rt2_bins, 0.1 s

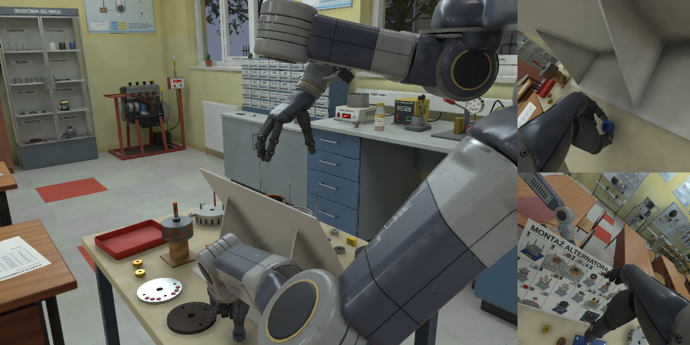R 382 -350 1133, 0 0 -100, 82 57 0, 96, tips 15 -12 123, 21 106 124, 4 106 125, -13 107 122, -28 104 102. L 461 -109 840, 0 0 -100, -20 98 0, 10, tips 15 -29 123, 16 -64 125, 7 -43 71, -10 -40 63, -21 -39 57. Base. Camera 299 584 1360, 16 -95 -28, -99 -16 -3

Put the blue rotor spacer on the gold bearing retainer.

0 128 128 128 128 128 128 0 128 128 128 128 128 128 128 128 128 128 128 128 128 128 128 128 128 141 128 128 128 255 128 128 128 128 128 128 128 128 128 128 128 128 128 128 127 128 128 128
